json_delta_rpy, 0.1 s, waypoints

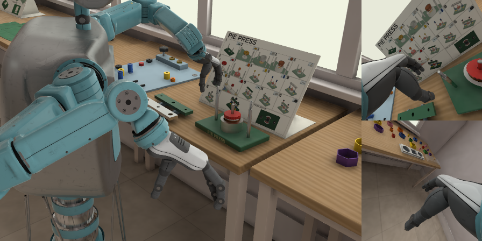R 271 -479 222, 0 0 -100, 96 -29 0, 96, tips 15 -12 123, 21 106 124, 4 106 125. L 482 279 136, 1 1 -100, -76 -65 -1, 66, tips 15 -6 124, 24 -87 126, 6 -87 125. Base. Camera 153 -1137 710, 14 89 -44, 99 -15 1

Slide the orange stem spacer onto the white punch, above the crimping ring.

{"right": {"position": {"x": 0.6, "y": -0.1, "z": 0.3}, "rotation": {"roll": 0.1, "pitch": -0.2, "yaw": 0.5}}, "left": {"position": {"x": -27.4, "y": 74.9, "z": -5.4}, "rotation": {"roll": 0.4, "pitch": -0.3, "yaw": -2.3}, "grip": 0.70, "thumb": {"thumb_x": 0.1, "thumb_y": -0.1, "thumb_z": 0.0}, "index": {"index_x": 0.5, "index_y": -0.5, "index_z": 0.0}, "middle": {"middle_x": 0.0, "middle_y": -0.2, "middle_z": 0.0}}, "base": {"forward": 0.0, "left": 0.2, "turn_left": 0.0}}
